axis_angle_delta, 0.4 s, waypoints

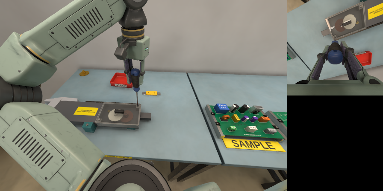R 562 -93 215, 0 0 -100, 67 75 0, 31. Base. Head -17 45. Camera 233 -24 458, 68 -21 -71, -29 -96 0

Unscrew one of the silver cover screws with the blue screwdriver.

position: 0.0 0.0 -0.1; rotation: 0.00 0.00 1.00 30.7; gripper: 0.0
base: 0.0 0.0 0.0
head: 0.4 -0.5
